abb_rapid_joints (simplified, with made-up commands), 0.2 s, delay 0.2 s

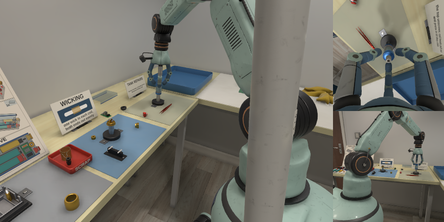R joints 21 26 83 5 61 22, 503 -185 104, 0 1 -100, 71 -70 -1, 37, tips 0 -26 146, 23 13 146, -23 13 146. Torso joints 164. Base. Camera -126 475 407, 59 -68 -44, -73 -68 6
MoveAbsJ [20.5,25.6,82.7,5.1,61.5,21.9], v10, fine, tool0;
g_MoveTo 36.6;
Set_thumb [0.0,-26.3,146.5];
Set_index [22.9,13.1,146.5];
Set_middle [-22.6,13.4,146.1];
Set_torso [164.0];
Set_base [0.0,0.0,0.0];

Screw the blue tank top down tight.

MoveAbsJ [20.4,25.7,82.4,5.0,61.9,-33.0], v10, fine, tool0;
g_MoveTo 37.1;
Set_thumb [0.0,-26.0,145.8];
Set_index [23.2,13.2,146.2];
Set_middle [-22.7,12.7,145.8];
Set_base [0.2,0.1,0.0];
